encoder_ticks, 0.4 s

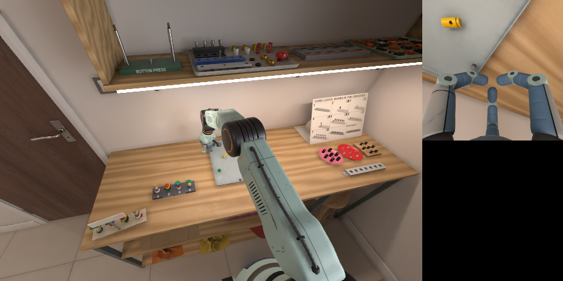R joints -9 65 52 3 54 -88, 680 123 66, 7 6 -100, -10 99 6, 18, tips 0 -17 132, 14 8 132, -15 8 133. Torso joints 320. Base. Camera 48 197 774, 70 -11 -71, -16 -99 0
1945,2789,2644,2080,2662,1042,18,0,-17,132,14,8,132,-15,8,133,320,0,0,2048

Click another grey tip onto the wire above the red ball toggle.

1982,2857,2520,2085,2712,971,18,0,-17,132,14,8,132,-15,8,133,320,0,0,2048
